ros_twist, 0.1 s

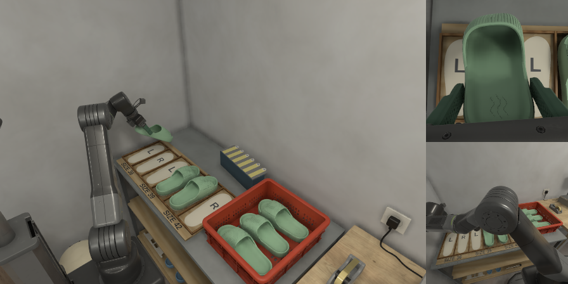R 484 563 250, 42 -1 -91, 9 -99 5, 84. Base. Camera -20 -688 1034, 51 65 -56, 78 -63 -3

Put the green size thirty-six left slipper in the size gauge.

twist: {linear: {x: -0.049, y: 0.219, z: -0.046}, angular: {x: 0.12, y: -0.10, z: -0.28}}
gripper: {position: 0.079}
cmd_vel: {linear: {x: 0.000, y: 0.000}, angular: {z: 0.00}}
